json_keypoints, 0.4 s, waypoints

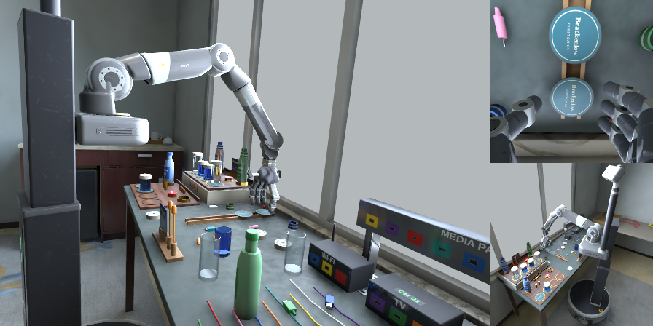R 679 -113 57, 1 2 -100, 25 97 3, 91, tips 0 -58 176, 30 56 178, 0 56 178, -30 56 178. Base. Camera -201 -937 421, 66 73 -15, 75 -66 8
{"arm": {"points": [678.5, -116.0, 176.8, 665.3, -166.4, 55.4, 693.4, -59.6, 58.2], "thumb": [0.0, -57.7, 175.9], "index": [30.3, 56.0, 177.9], "middle": [0.0, 56.1, 178.4], "ring": [-30.3, 55.7, 178.0]}, "base": [0.0, 0.0, 0.000]}

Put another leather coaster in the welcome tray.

{"arm": {"points": [679.6, -115.1, 148.9, 667.0, -164.5, 27.6, 694.3, -60.3, 30.3], "thumb": [0.0, -55.7, 175.9], "index": [30.3, 54.0, 177.9], "middle": [0.0, 54.6, 178.4], "ring": [-30.3, 53.8, 178.0]}}
